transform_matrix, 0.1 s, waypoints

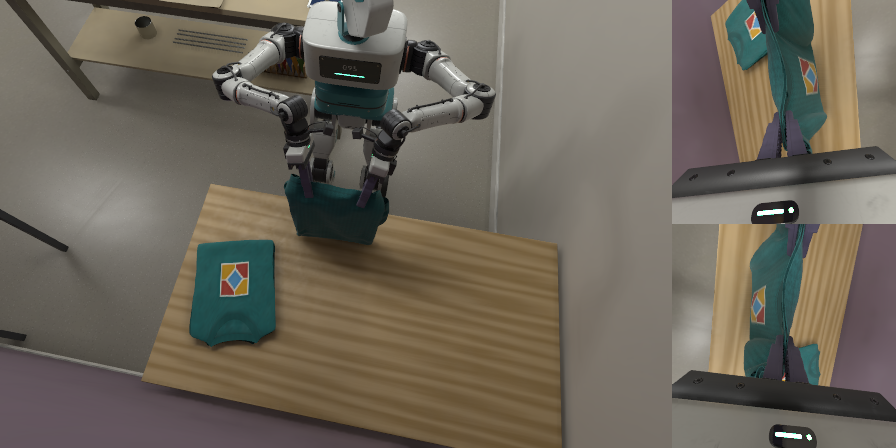R 597 -50 315, 45 20 -87, 89 -2 46, 5. L 600 108 315, 46 -22 -86, -88 2 -47, 8. Base. Camera 1128 121 1384, -38 -7 -92, -17 99 0
right matrix: -0.077 0.890 0.449 0.597 0.980 -0.016 0.200 -0.050 0.185 0.455 -0.871 0.315; gripper: 0.005
left matrix: -0.118 -0.882 0.456 0.600 -0.976 0.018 -0.218 0.108 0.185 -0.470 -0.863 0.315; gripper: 0.008
base: 0.000 0.000 0.000

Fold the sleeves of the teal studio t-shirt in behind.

right matrix: -0.072 0.904 0.421 0.602 0.980 -0.014 0.199 -0.051 0.186 0.427 -0.885 0.342; gripper: 0.002
left matrix: -0.105 -0.898 0.428 0.604 -0.977 0.013 -0.214 0.108 0.186 -0.441 -0.878 0.341
base: 0.001 0.000 0.000
